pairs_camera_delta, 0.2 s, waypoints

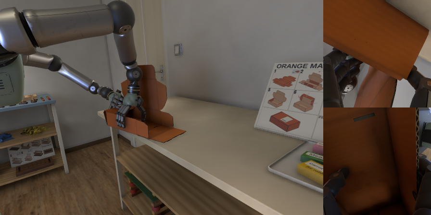R -142 75 964, -7 99 14, -81 3 -58, 99, tips 0 -60 143, 23 53 147, 0 56 147, -23 57 146. L -194 -13 1100, 65 34 -68, 65 20 73, 70, tips 0 47 145, 23 -44 146, 0 -40 146, -23 -40 146. Base. Camera 326, -7 -97 -24

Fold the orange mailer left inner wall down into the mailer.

R: position x=-1 y=+8 z=+0 rotation rx=-1.7 ry=+0.0 rz=+1.9 grip=-15 thumb thumb_x=+0 thumb_y=+5 thumb_z=+2 index index_x=+0 index_y=+0 index_z=+0 middle middle_x=+0 middle_y=-1 middle_z=+0 ring ring_x=+0 ring_y=-5 ring_z=+1 | L: position x=+0 y=+2 z=-2 rotation rx=-0.3 ry=+0.3 rz=+0.3 grip=+21 thumb thumb_x=+0 thumb_y=+23 thumb_z=-4 index index_x=+0 index_y=+11 index_z=+0 middle middle_x=+0 middle_y=-1 middle_z=+0 ring ring_x=+0 ring_y=+0 ring_z=+0 | base forward=+0 left=+0 turn_left=+0.0
